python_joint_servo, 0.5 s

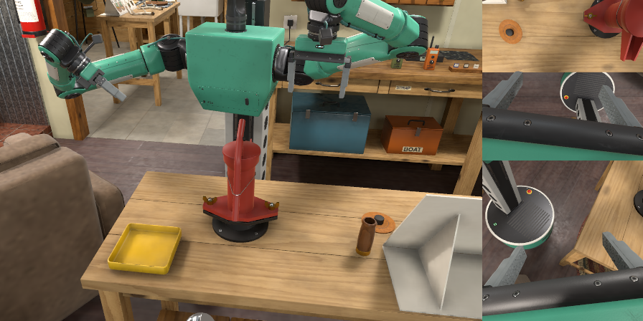R joints 68 53 -39 104 -53 105 -76, 482 -238 237, -32 61 -72, 70 66 25, 110. L joints 133 54 -105 92 -65 109 -141, 545 357 349, 1 1 -100, 0 -100 -1, 110. Torso joints 520. Base. Camera 1452 444 677, -83 -25 -51, -29 96 1
right.servo_j([1.192, 0.924, -0.688, 1.821, -0.923, 1.825, -1.334])
right.gripper.move(0.110)
left.servo_j([2.317, 0.936, -1.825, 1.597, -1.130, 1.907, -2.465])
left.gripper.move(0.110)
torso.move(0.520)
base.move(0.000, 0.000, 0.000)

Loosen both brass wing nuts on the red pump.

right.servo_j([1.516, 0.701, -1.003, 1.682, -1.039, 1.835, -1.385])
left.servo_j([2.320, 0.935, -1.824, 1.595, -1.128, 1.910, -2.465])
torso.move(0.518)
